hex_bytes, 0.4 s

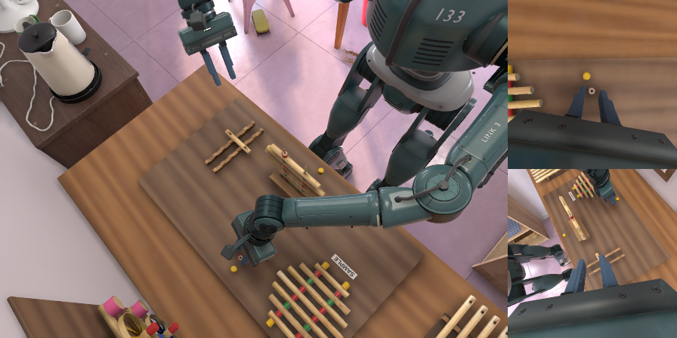R -129 606 503, 24 82 -52, -91 -1 -42, 25. L -116 840 154, -39 90 -20, -47 0 88, 25. Base. Camera 1721, -9 91 41, 99 10 0

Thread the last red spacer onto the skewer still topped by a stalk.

800800800800800800C577CE7F5910800800800C58800800800
